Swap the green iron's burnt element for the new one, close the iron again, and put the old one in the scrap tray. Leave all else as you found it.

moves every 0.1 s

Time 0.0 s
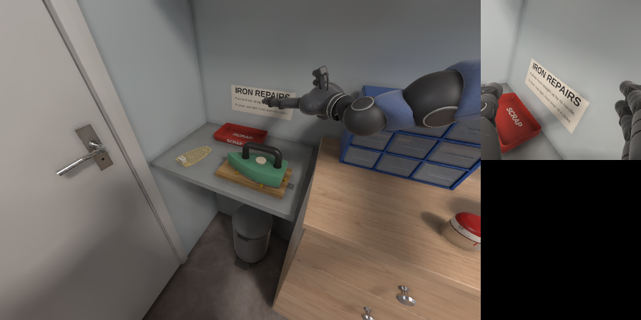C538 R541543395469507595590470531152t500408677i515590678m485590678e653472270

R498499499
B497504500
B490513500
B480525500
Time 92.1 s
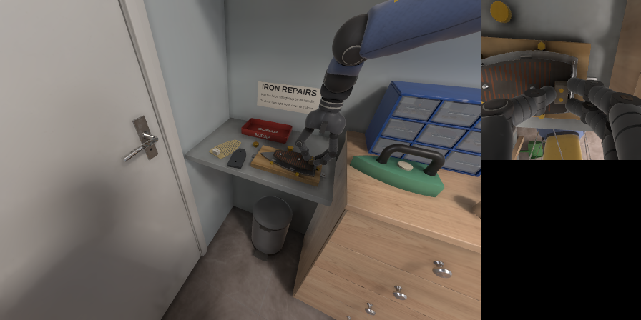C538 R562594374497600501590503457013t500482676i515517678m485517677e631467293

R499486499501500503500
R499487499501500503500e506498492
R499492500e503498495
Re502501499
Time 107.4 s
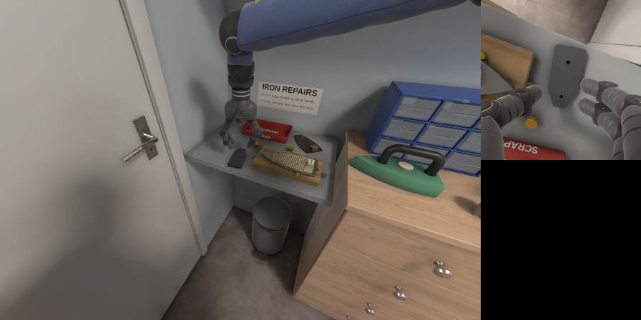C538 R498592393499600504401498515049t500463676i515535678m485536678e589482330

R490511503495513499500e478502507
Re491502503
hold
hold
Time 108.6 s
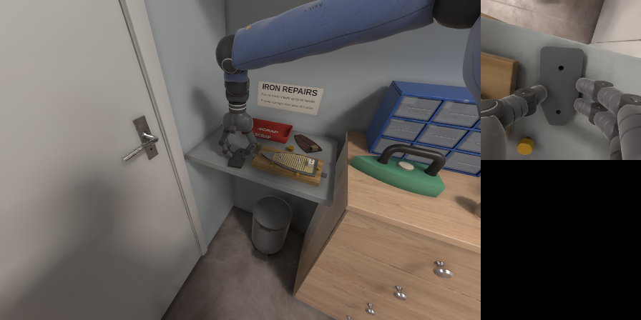C538 R496604394500600500403500526034t500471676i515528678m485528678e584488335

Rt500511500i500488500m500488500
Rt500505498i500495498m500496498
Rt500518493i500486494m500487495
Rt500530486i500477490m500478491
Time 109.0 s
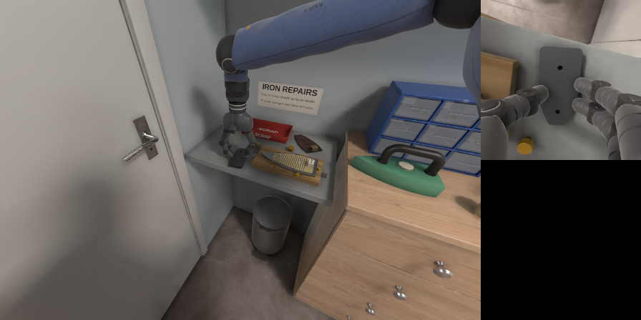C538 R496604394500600500403500526033t500471677i515527679m485527678e584488335

Rt500533484i500473489m500474490
R499498499
R499492499
R500484499500499500500
R506474497500494500500t500533485e502482489
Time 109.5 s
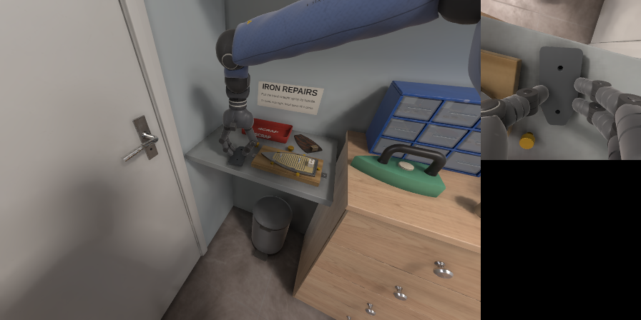C538 R496600394500600500403500524033t500472677i515528679m485528678e584487334

R515468495500487500500
R527468492500477500500
R539474489500468500500
R546481488500463500500e530478472
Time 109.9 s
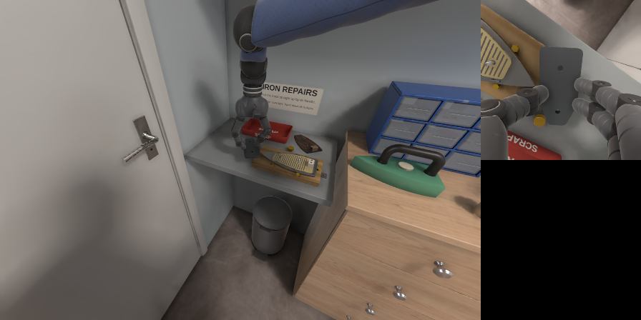C538 R510589390499600500401499485033t500472677i515528679m485528678e593476324

R548487487500461499500e530479471
R548491486500460499500e530482472
R547494486500460500500e529485472
R546498487500461500500e528488473
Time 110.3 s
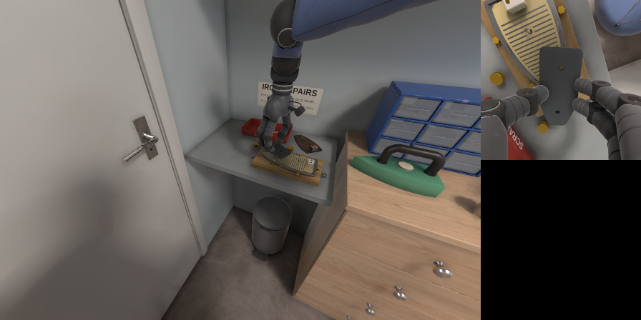C538 R531587385499600501427500432033t500472677i515528679m485528678e607467311

R543501488500464499500e524492478
R532505491500472499500e518497486
R520507494500482500500e511500493
R509504497500491499500
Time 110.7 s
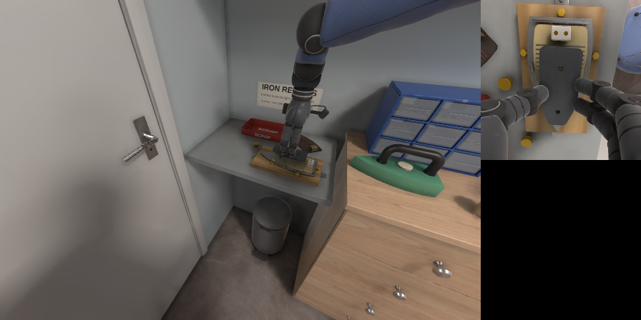C538 R543590382499600501455500411033t500472677i515527679m485528678e615465304

hold
hold
R499501500499500500500
R500506500
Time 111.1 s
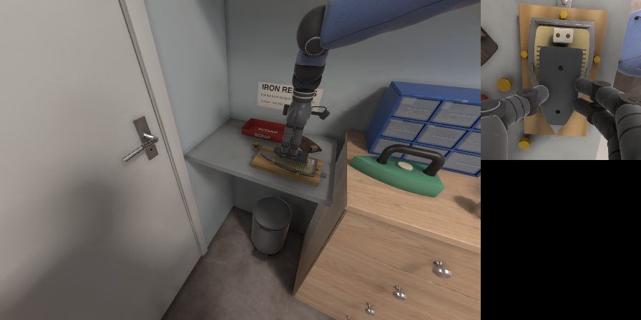C538 R545591382499600500458499409033t500472677i515527679m485528678e615465304

R500507500499500499500
R499504500
R498501499
hold
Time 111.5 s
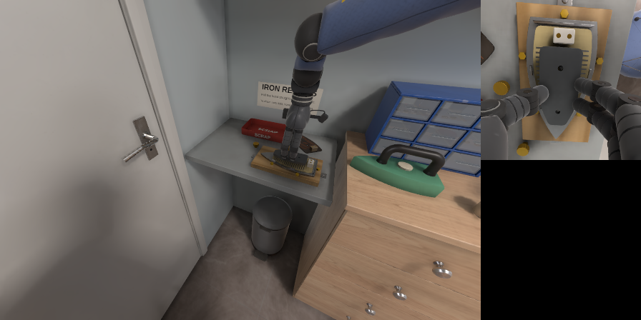C538 R545594382500600499458499409033t500472677i515528679m485528678e615467306

hold
hold
R499500500
R499503500
R498505499
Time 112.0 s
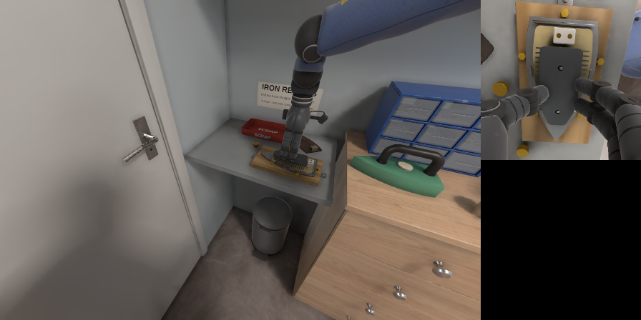C538 R545595382500600499458499409033t500472677i515528679m485528678e615468306

R499506499i500474490m500475490
Rt500524490i500481493m500481493
Rt500508497i500494497m500494498
Rt500496500i500504499m500503500
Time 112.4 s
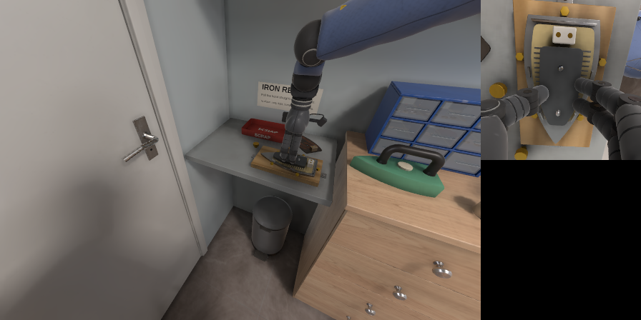C538 R545597382500600499458500409033t500472676i515528679m485528678e615469307

Rt500494500i500505499m500505499
Rt500493501i500506500m500506500
Rt500496500i500503500m500504500
R498498500m500501500
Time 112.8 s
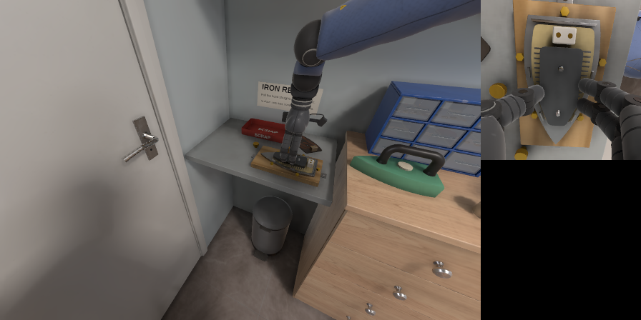C538 R545597382500600499458499409045t500466677i515533678m485533678e615469307

hold
R499498499
R499497499
R499495499
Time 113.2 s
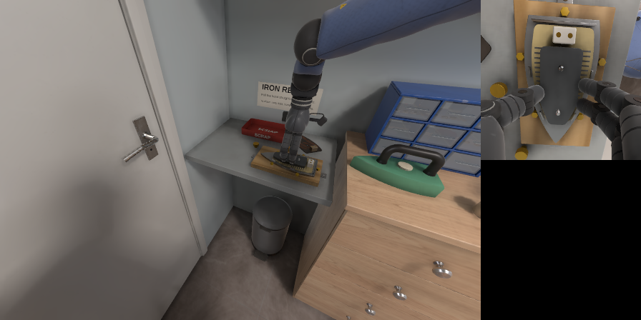C538 R545596382500600499458499409044t500466676i515533678m485533678e615468307

R499490500501499500500
R499485502502495500500t500503500i500496500m500496500
R501482507505483500500t500504500e499488488
R503482513509471499500t500504500i500496500m500495500e500486484
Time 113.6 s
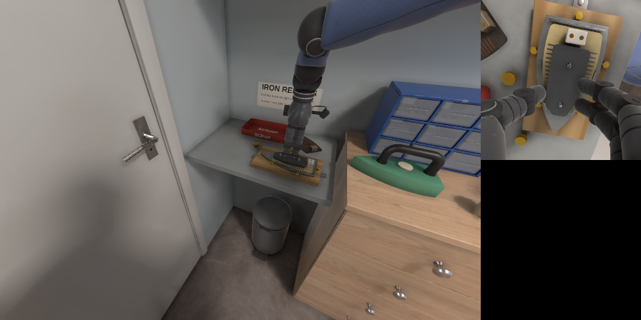C538 R545590385500600505474505403039t500469676i515530678m485530678e615465303

R505486518512462497500t500504500i500496500m500496500e501487484
R506491521512456495500e501489487
R506495522509455494500t500513496i500490497m500490497e496492493
R506498522505456492500t500503499i500498499m500497499e490494500
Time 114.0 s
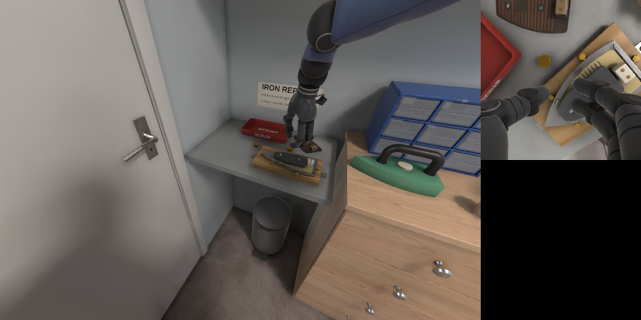C538 R548587395499598519538518409024t500477675i515523676m485523677e614459298

R505502522499456492500t500499501i500501501m500501501e483497508
R504504522494457493500e474499515
R505509522491458494500e468503522
R505513522489459496500e463507528
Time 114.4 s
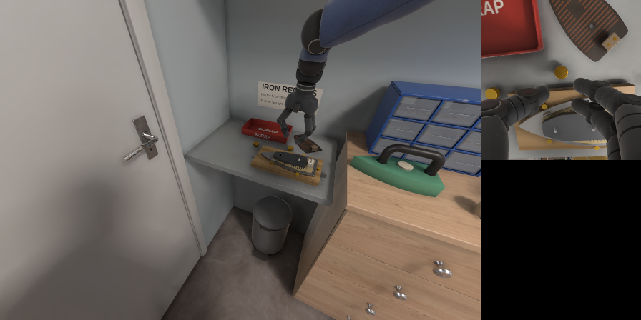C538 R551590404499600508587505450030t500473676i515526678m485526678e602458304

R504516517490468497500e473514528
R502518510494480499500e492520524
R501513503498490500500e503516516
Re503508507
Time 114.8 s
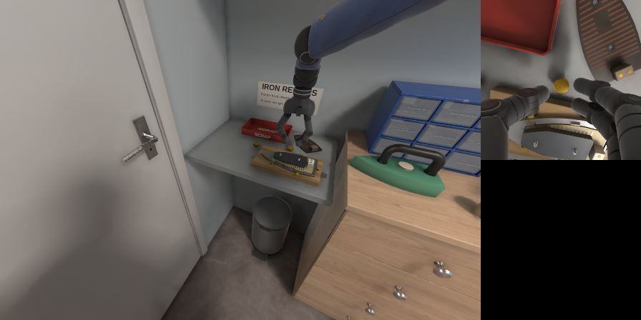C538 R552597408499600500597501475031t500473677i515526678m485526678e596464312

hold
hold
R497508500500495500500e504511509
R496517500500491500500e510520515
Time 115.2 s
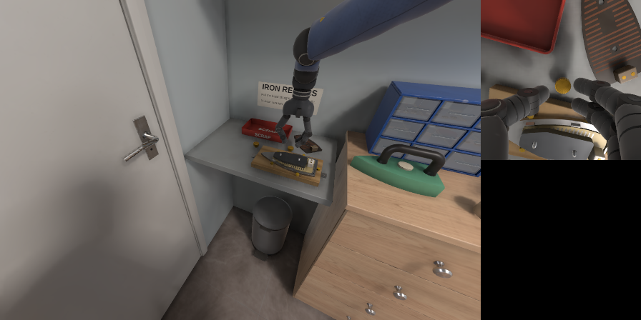C538 R552599408499600500598500480031t500473677i515526678m485526678e597465314

R497521500500493500500e515524516
R498517499t500504500i500496500m500495500e516524514
R499510498t500511500i500488500m500489500e513519510
Rt500505499i500496499m500496499e509513507
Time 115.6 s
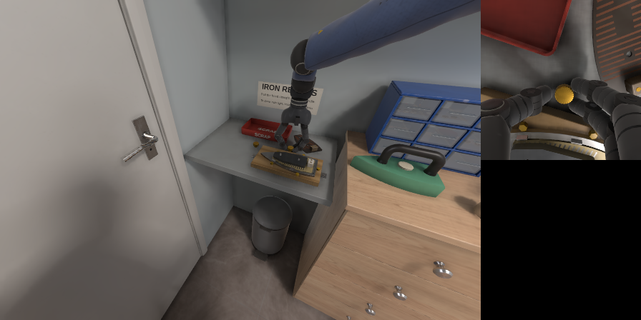C538 R551606408499600500599500484019t500479677i515520678m485520678e603473318

Rt500502500i500497500m500497500
R499499500t500502499i500497499m500498499
R499499500t500511496i500491497m500491497
Rt500519493i500485495m500485495
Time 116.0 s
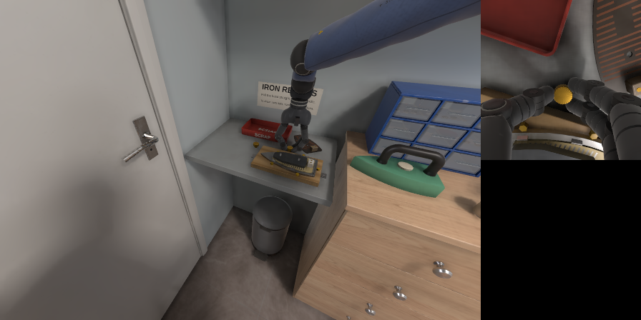C538 R551606408499600500599501484016t500480676i515519678m485518678e604475319

R499497499t500521491i500483494m500484494
R499488498501499499500e506503499
R499477495502496499500t500517493i500486495m500487495e512502495
R499471487506488499500t500513495i500489496m500490496
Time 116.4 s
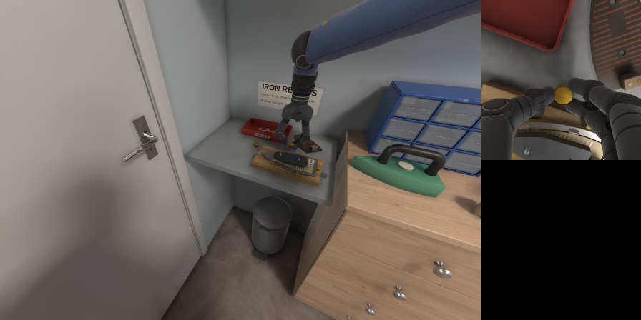C538 R551602407500600501599500487013t500482676i515518678m485517677e607474317

R499471479511479499500
R499476470514470497500t500515494i500487495m500488496
R500482464513464495500t500517492i500486494m500487495
R499488463506462494500t500519492i500484494m500485495e527493473
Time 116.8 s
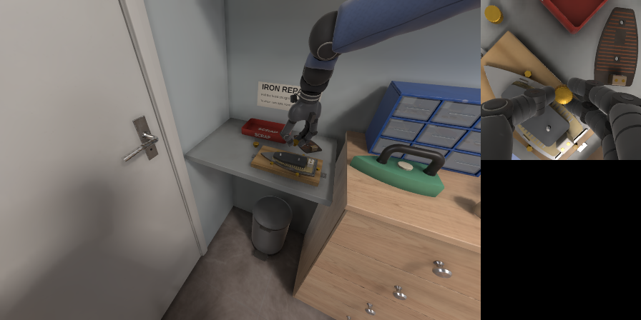C538 R552591394500598521593492535013t500482676i515518678m485517677e617463301

R499493465497462494500e517499486
R500498470488465495500m500485494
R499501474484469496500
R498503480486476497500
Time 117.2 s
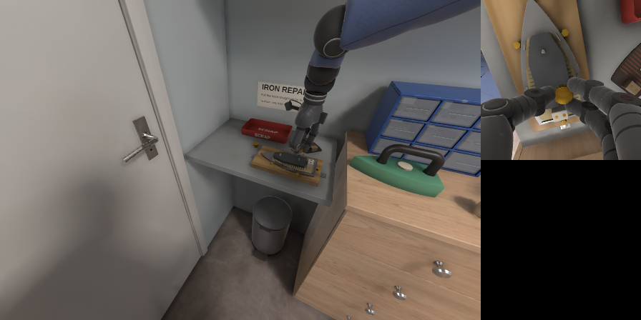C538 R552591382499600508568494573013t500482676i515518678m485517678e619461297

R498505487491485499500
R499504493495493500500
Rt500517493i500486495m500487495
Rt500513495i500489496m500490496
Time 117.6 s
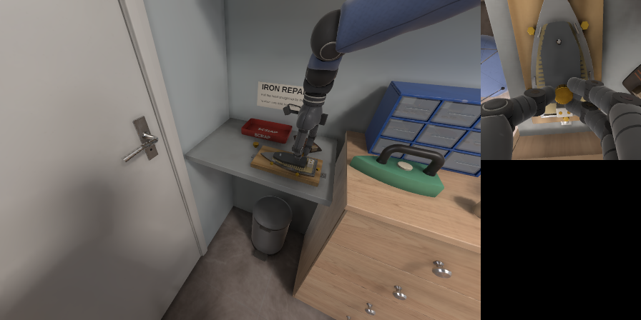C538 R552593378500600500556500583013t500482676i515518678m485517678e617461298

hold
hold
hold
R500502499
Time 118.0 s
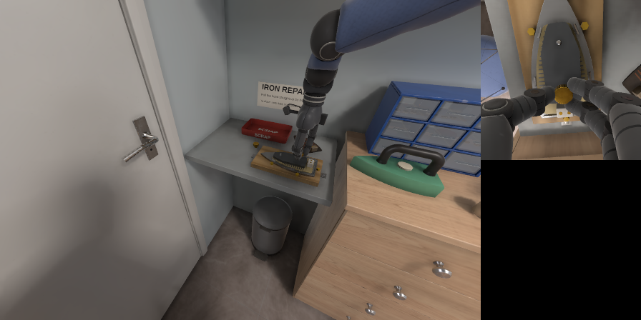C538 R552593378500600500556500583013t500482676i515518678m485517678e616461298

R500505499
R500506499
R499505499
hold
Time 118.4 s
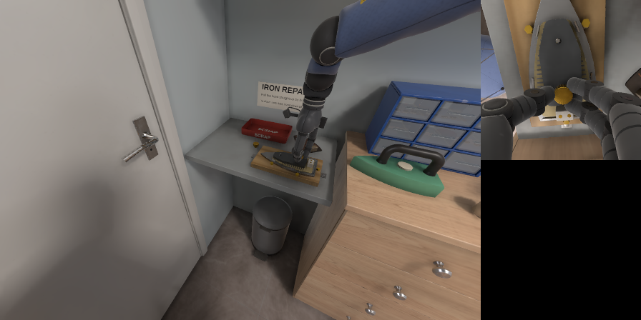C538 R552595378500600500557500582013t500482676i515518678m485517677e617462299

Rt500515494i500488496
Rt500513494i500489496
Rt500515494i500488496m500489496
R499500500500503500500t500519492i500485494m500486495
R498500500500520500500t500520491
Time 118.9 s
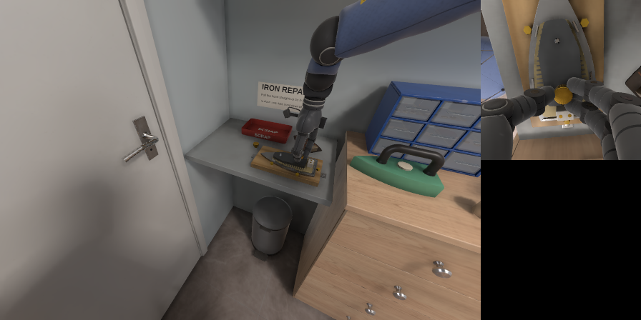C538 R552595378500600500561500579013t500482676i515517677m485517677e617462299

R498500500500539500500i500485494e507511506
R498500501500548500500
R498500501500551499500
R498500501500551500500
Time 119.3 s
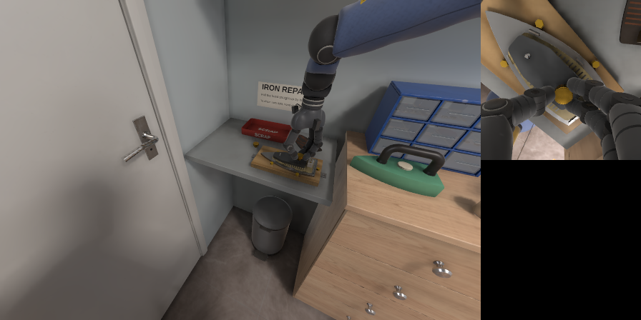C538 R552595379500600500598500520012t500482676i515517677m485517677e621467302

R498500501500551500500e511516508
R498500501500551500500
R498500501500550500500
R499500501500550500500e509514507
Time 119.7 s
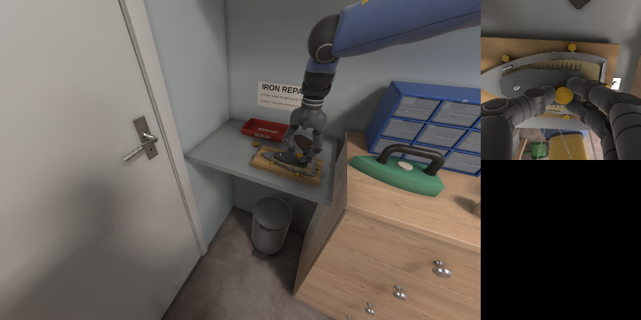C538 R552595379500600500590500456012t500482676i515518677m485517677e625473304

R499500501500551500500
R499500501500551500500
R499500500500550500500e509515506
R499500500500550499500
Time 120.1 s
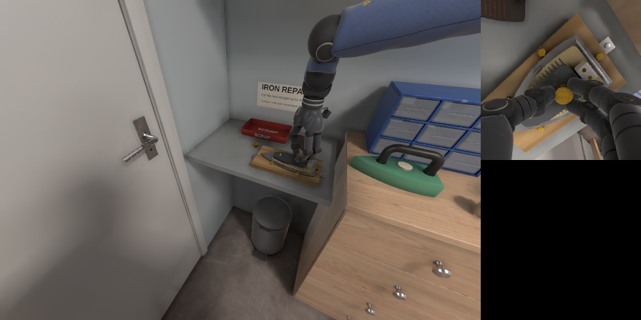C538 R552595380499600500535500406012t500482676i515518677m485517678e628478307

R499500500500550499500
R499500500501549500500e508514504
R499500499501548500500
R499500499500548500500
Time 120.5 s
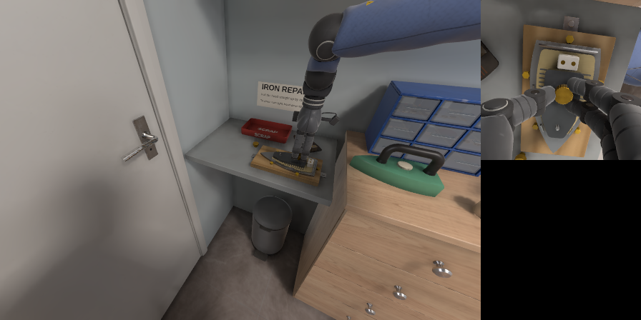C538 R553595380500600500455500411012t500482676i515518677m485517677e631483308

R499500500500548500500e506512505
R499500499500548499500
R499500499500548499500
R499500499500548500500e506512504
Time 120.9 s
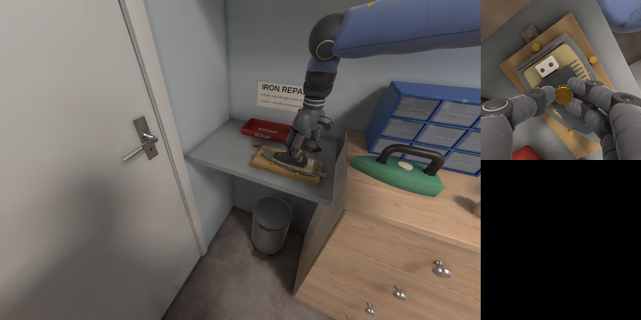C538 R553595379500600500407500462012t500482676i515518677m485516677e634488310

R498500499501549500500
R498500499501547500500
R498500499500546500500e503508503
R498500499500545500500e496493498
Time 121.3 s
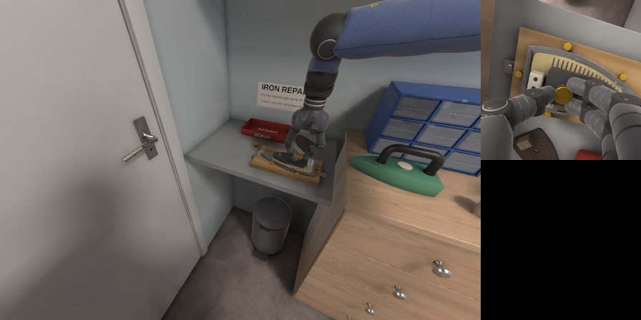C538 R553595379500600500403500523012t500482676i515517677m485516677e636491311

R498500499500546499500e497494498
R498500499500547499500
R498500499500547500500e504510504
R498500499500546500500
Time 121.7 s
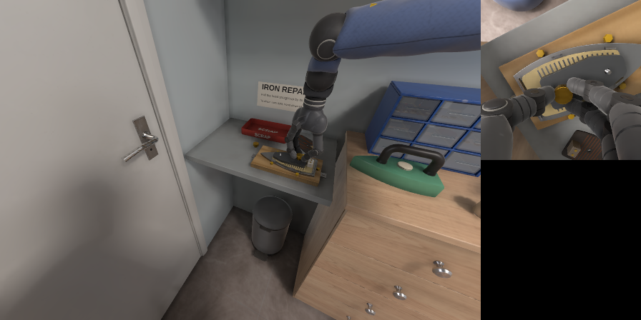C538 R553595378500600500447500585012t500482676i515517677m485516677e636491311

R497500499500539500500t500512495i500491497m500492497e499499500
R497499499500524500500t500502499i500498499m500498499e496490496
R498496499500505500500t500499500i500501500m500501500e493483493
R499493500500483500500t500498500i500503500m500502500e492481492
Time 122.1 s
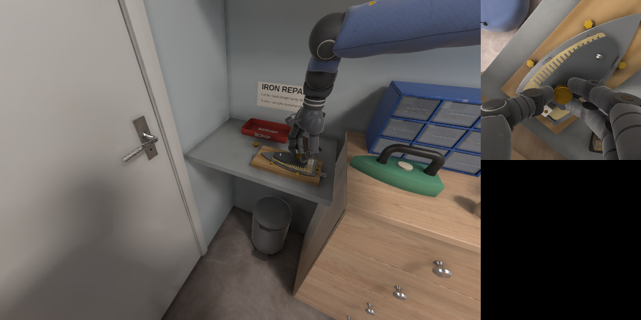C538 R553595378500600500468500595016t500479676i515518678m485518678e634487309

R499490500500467500500t500497500i500504500m500503500e494484492
R499492500500458500500t500497500i500504500m500504500e496488494
R500496500500453500500e496490495
R500498501500451500500t500498500m500504500e496491496
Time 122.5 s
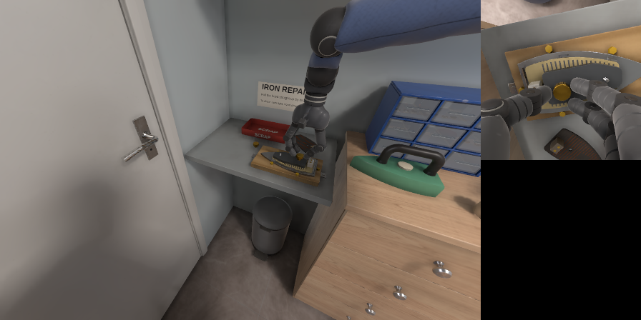C538 R553592379500600500417500556023t500476676i515522678m485521678e631480306

R500499501500451500500i500501500
R499499500500451500500t500499500i500501500e495491497
R499499500500452500500
R499498501500453500500t500499500
